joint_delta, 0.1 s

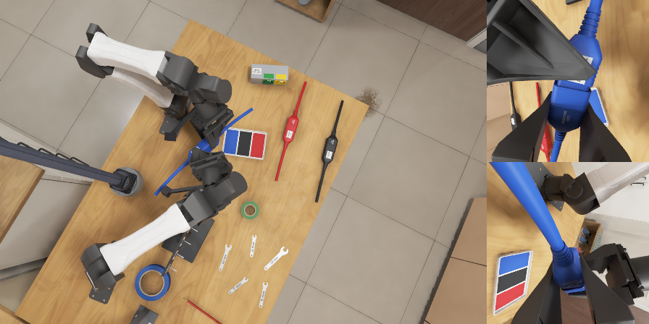R joints 53 30 73 42 37 26, 222 159 1054, -42 76 -50, -47 29 84, 27. L joints -2 -41 127 64 67 70, 243 201 1053, 46 -38 -81, -77 30 -57, 38. Camera 402 66 1916, -5 14 -99, 94 35 0

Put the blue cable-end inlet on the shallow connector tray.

R500509490505500500490 L500498506494501504490
